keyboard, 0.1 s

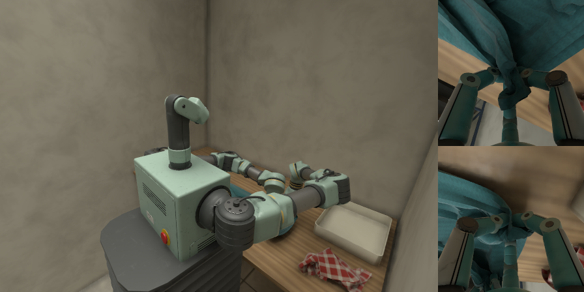R 373 669 836, 0 100 0, 43 0 -90, 2, tips 0 -10 143, 7 3 143, -8 4 143. L 234 669 720, 0 100 0, 90 0 43, 3, tips 0 12 144, 6 -6 142, -4 -5 141. Base. Camera 1531, 1 36 93, 100 -2 0

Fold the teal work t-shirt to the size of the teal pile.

R> a2 r12 w1 z14 L> a3 r12 w3 z10
